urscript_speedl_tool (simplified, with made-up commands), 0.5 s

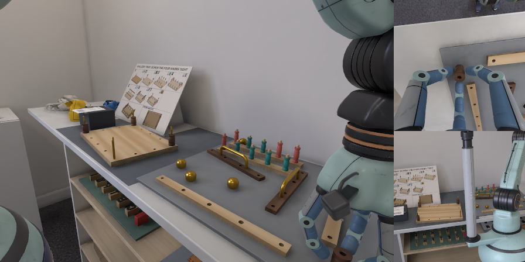R 204 241 239, 0 100 0, -17 0 99, 30, tips 0 -23 146, 20 11 146, -19 11 146. Base. Camera 284, 1 30 96, 100 -3 0

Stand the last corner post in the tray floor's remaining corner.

speedl(in_tool([0.000, 0.000, 0.000, 0.00, 0.00, 0.00]), a=5)
rq_move(249)
set_thumb([0.000, 0.014, 0.001])
set_index([-0.013, -0.008, 0.001])
set_middle([0.011, -0.007, 0.001])
set_base([0.000, 0.000, 0.000])
